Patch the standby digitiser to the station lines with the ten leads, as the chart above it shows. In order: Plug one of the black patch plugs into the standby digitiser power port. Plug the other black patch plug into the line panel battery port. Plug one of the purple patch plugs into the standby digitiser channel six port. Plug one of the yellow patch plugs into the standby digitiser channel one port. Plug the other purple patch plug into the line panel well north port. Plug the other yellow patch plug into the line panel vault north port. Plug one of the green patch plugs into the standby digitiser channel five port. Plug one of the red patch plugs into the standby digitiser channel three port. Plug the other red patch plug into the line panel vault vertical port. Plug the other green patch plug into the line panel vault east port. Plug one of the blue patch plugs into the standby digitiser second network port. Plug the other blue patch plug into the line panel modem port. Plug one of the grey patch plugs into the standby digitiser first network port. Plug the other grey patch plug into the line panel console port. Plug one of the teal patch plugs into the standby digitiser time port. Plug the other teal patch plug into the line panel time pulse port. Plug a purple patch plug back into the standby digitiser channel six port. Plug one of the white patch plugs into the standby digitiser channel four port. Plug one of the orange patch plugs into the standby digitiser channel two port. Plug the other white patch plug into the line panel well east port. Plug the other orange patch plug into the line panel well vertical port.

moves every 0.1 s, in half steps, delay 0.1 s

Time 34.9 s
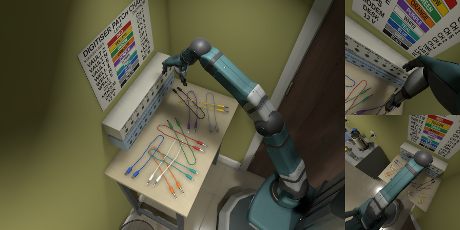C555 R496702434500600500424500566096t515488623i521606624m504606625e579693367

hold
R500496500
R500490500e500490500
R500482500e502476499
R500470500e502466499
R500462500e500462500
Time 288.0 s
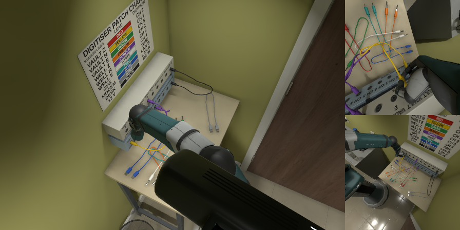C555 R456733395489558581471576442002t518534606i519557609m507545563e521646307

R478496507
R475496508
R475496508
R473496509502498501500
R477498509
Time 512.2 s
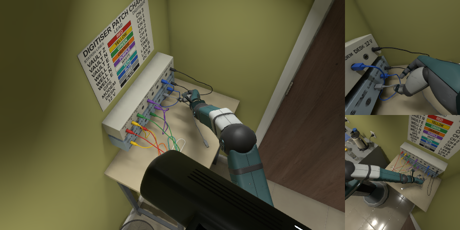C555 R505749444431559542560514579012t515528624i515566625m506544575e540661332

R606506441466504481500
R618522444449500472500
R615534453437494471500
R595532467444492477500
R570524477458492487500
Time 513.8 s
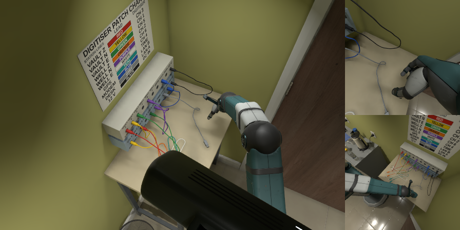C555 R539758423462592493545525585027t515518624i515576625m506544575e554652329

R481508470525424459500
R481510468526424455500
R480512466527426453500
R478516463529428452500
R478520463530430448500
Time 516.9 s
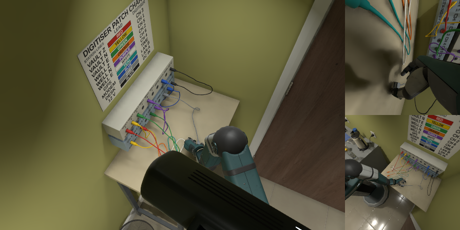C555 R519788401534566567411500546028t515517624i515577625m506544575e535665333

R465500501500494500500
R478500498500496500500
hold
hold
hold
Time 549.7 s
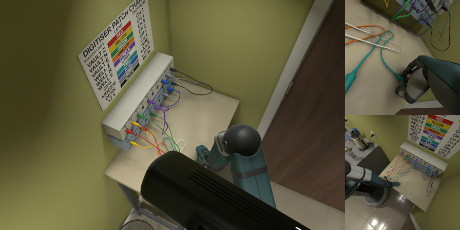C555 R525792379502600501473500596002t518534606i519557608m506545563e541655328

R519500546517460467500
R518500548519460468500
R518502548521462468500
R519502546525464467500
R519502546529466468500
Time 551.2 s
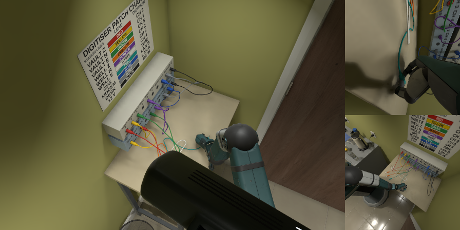C555 R535790407542571557419500559003t518534606i519558608m506545563e544666336

R514502518522490485500t501504499i501493496
R514502524527490482500
R515502522525492484500
R509500513517496490500
hold
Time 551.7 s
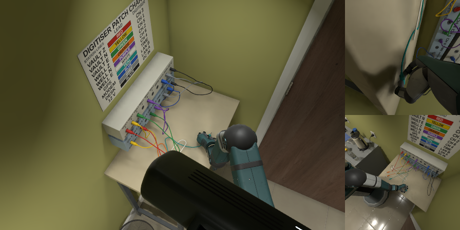C555 R538790412545555571415500553003t518533607i518558608m506545563e545672339

hold
hold
hold
R502502501
R501502502
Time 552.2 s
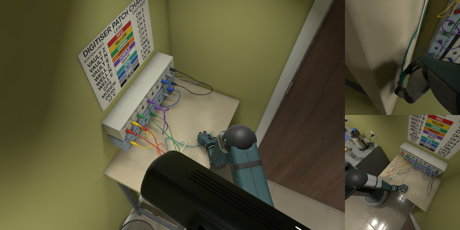C555 R539790413545552573415500553003t518533607i518557608m506545563e545673339

hold
hold
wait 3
Rt501509495i502490494m500499501
Rt501515492i503485490
Rt502516491i504484489
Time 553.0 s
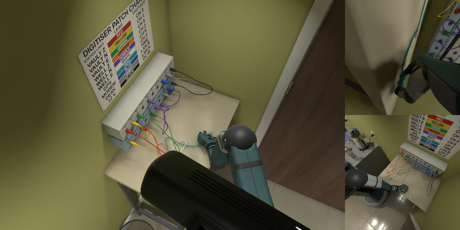C555 R539790413545552573415500553003t518533606i518557608m506545563e545673340

Rt501515492i503485490
Rt502516491i503484489m500501499
Rt501513494i503487492
Rt501509496i502489494
R502500501t501512494i502487492
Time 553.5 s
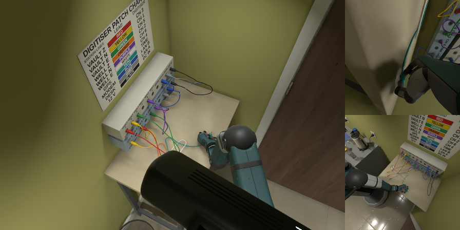C555 R539790413545552572415500553003t518533606i518557608m506545563e545673340

R510494509498502499500t501511494i502488493
R522488518496504499500t501512494i500487492
R540484531496508499500t502513493i497487491
R551476548496510499500t504514493i497486491
R554468555497510497500t504511495i499488492
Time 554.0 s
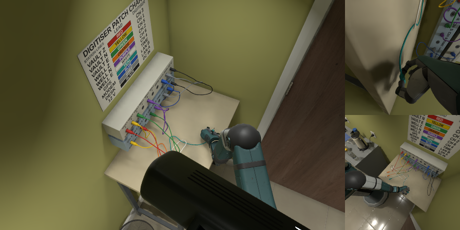C555 R545786418548554569417501556001t517534606i521557608m506546563e547671339

R551468557497508497500t503508497i500491495
R550470561499508498500t501506497i501493496
R550472563501508496500t500507497i501492496
R550474561499506496500i501492496
R550474561499506496500t500508496i502491495
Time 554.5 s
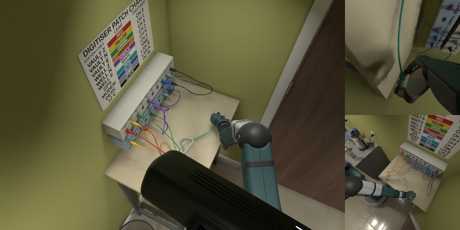C555 R559778435555553564422504563002t519534606i518557608m506546563e555670339

R548476562501506496500t500510495i502489493
R548478562501506496500t501512494i503488492
R546476562501504496500t501513493i503486491
R543476557499504496500t501515492i503485490
R536482544t501516492
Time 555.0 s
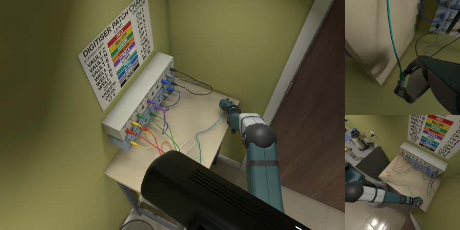C555 R573772452560551561426508567002t519534606i519557608m506546563e561675341

R523488531501502498500i503485490
R511492515
Rt501512494i502488492
Rt501507497i501491495m500500499
R500500500t501506497i502493496
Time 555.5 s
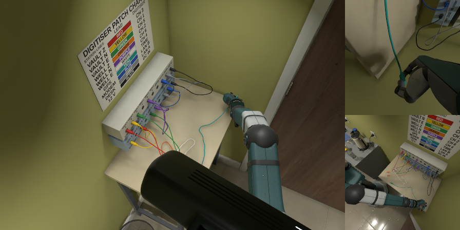C555 R577769458562550560427509568002t519534606i518557608m506546563e563678342

hold
Rm500500501
hold
hold
R498488499501498496500
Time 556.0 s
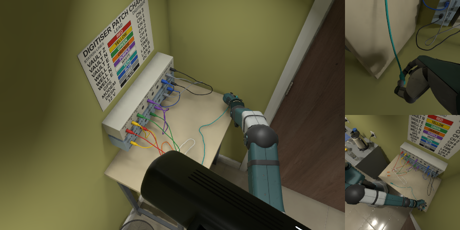C555 R577769458562550560427509568002t519534606i520557608m506545563e563678342

R492470500500494492500
R483442502498488483500
R478418505498484475500
R476408504499480471500t500507497i500492495
R476406504498480468500t500506497
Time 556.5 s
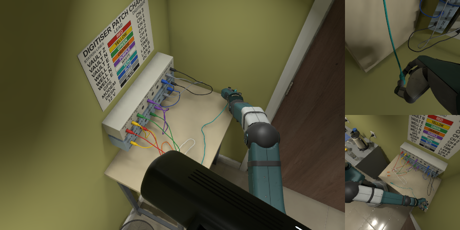C555 R573755458562541567422521560002t519534606i520557608m506546563e561671339

R478406507498480467500
R479408509500480467500
R480410511500480467500
R482412514500480467500
R482416514502482468500t500507497
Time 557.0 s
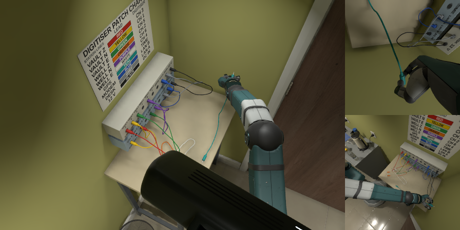C555 R566729461558522579423546544002t519534606i518557608m506546563e558658333

R483418516502482468500t500509496i502490495
R485420517502482468500i502490494
R487424517502482468500
R487424517503482466500t500506497i501492496
R487424519503482466500
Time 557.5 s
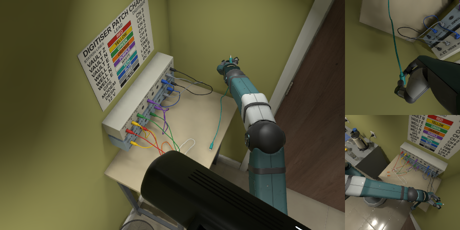C555 R562706466547503588434568532002t519534606i518557608m506546563e556653329

R489424520505482466500
R489426520505484466500t500507497i502492495
R489428518502484468500t500506497
R491428518502484468500
R492440516503488472500
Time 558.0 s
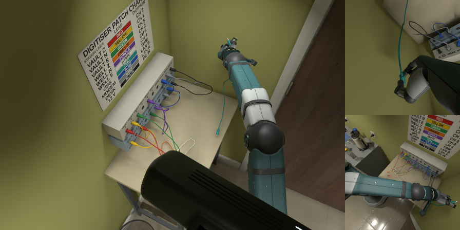C555 R557685472530488595455586525002t519534606i519557608m506546563e555652328

R495460511503490480500
R497478505
R499490502501498496500
hold
hold
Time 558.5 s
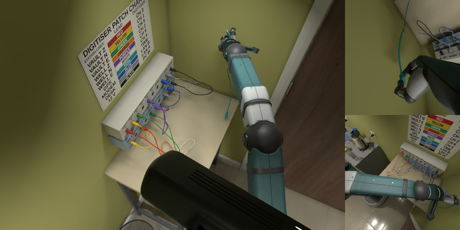C555 R556676474522483596465591524002t519534606i519557608m506546563e555653329

hold
hold
R500500500
hold
hold
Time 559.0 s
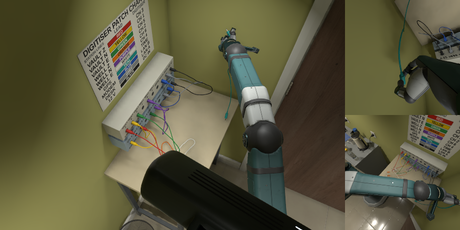C555 R556677474522483596465591524002t519534606i519557608m506546563e555653329

hold
hold
hold
R489504487498498501500
R475510471496496501500
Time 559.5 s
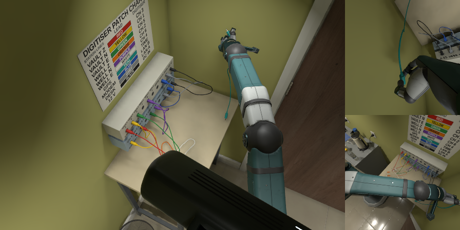C555 R556677474522483596465591524002t519534606i519557608m506546563e555653329

R457516452494494498500
R444522436492492500500
R442532429490490499500t500507497i501491495
R442538427490490497500t500509496i501490494
R446546428488490497500t501511495i502488493
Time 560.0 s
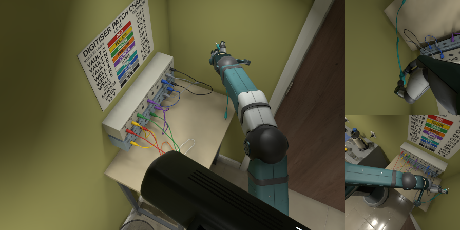C555 R542684458514490598464592515002t519534606i519557608m506546563e552642319

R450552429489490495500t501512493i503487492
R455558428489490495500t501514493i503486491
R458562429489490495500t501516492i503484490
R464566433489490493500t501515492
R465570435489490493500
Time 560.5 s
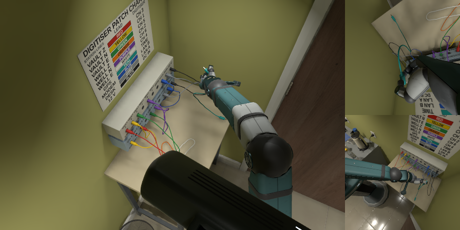C555 R530700438504499600467594503002t519534606i519557607m506546563e549634308

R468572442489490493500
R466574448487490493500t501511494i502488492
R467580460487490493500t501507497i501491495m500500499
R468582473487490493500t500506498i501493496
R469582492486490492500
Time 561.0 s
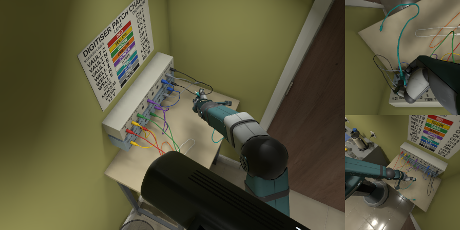C555 R521721424495509599474596490001t519534606i519556607m506546562e546634307

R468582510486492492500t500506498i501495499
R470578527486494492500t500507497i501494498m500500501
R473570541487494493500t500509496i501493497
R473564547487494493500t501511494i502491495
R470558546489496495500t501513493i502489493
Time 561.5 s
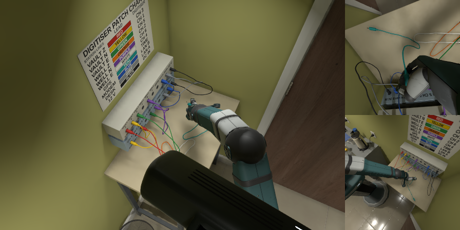C555 R513743431489522597482595476000t519540605i520550606m506546562e540645320

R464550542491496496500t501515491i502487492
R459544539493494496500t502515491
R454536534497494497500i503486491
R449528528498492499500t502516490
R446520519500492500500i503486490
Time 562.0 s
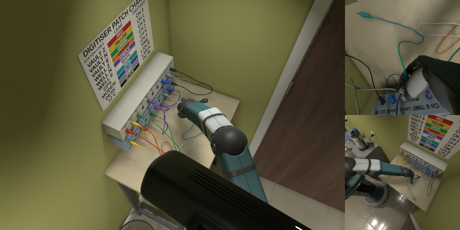C555 R502756442485530594487594468000t518540606i520550607m506546562e534662331

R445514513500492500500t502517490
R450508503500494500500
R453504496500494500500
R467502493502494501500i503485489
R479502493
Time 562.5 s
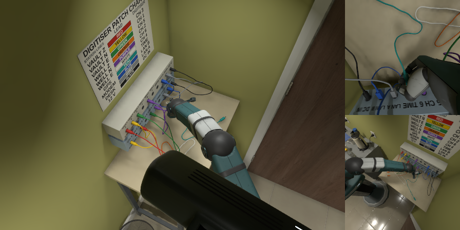C555 R488759444479530593490594467000t518540606i520550607m506546562e528670333

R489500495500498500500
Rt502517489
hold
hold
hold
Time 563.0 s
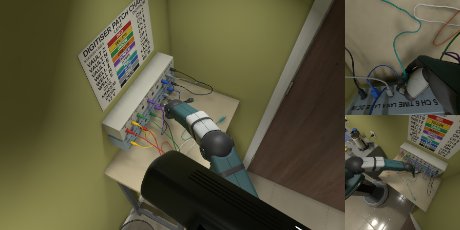C555 R486759443478530593490594467000t518541606i520550607m506546562e527671333

hold
hold
hold
R511500499499504502500
R523502498499510504500
R538504495496514507500
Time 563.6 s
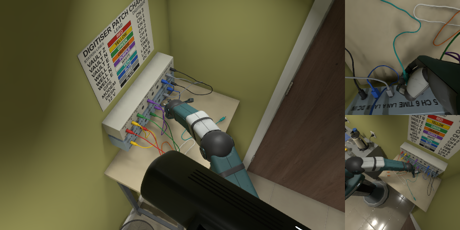C555 R486759443479530593489594467000t518541606i520550607m506546562e527670333

R549504494496520509500
R556508492495528513500
R558514492493534519500
R553522495490542524500
R549528496488552532500
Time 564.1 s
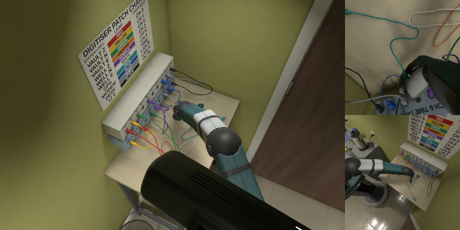C555 R500761441496533594471590468000t518541606i520550607m506546562e532667333

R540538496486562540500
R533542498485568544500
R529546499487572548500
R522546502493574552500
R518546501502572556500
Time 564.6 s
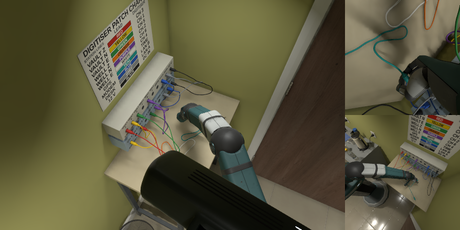C555 R512772440534550580426566489000t518541606i520550607m506546562e535671336

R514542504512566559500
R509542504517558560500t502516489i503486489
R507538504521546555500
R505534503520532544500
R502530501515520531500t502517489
